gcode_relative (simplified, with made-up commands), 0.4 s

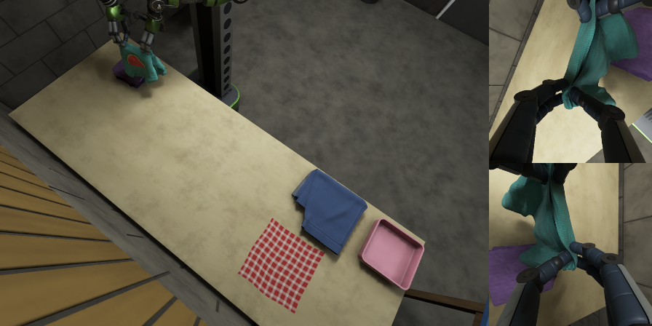R 433 -18 252, 43 47 -77, 81 18 56, 0, tips 0 -5 145, 12 7 148, -12 10 145. L 385 85 252, 64 2 -77, -65 -51 -56, 1, tips 0 6 145, 12 -11 148, -12 -13 146. Base. Camera 790 926 1113, -32 -17 -93, -65 75 8

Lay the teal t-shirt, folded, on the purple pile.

T1 G91 G1 X-0.4 Y0.2 Z0.2
T2 G91 G1 X-0.4 Y0.2 Z0.1 A0.0 B0.0 C0.0 S0.0
M100 (base) -1.8 -46.3 2.5
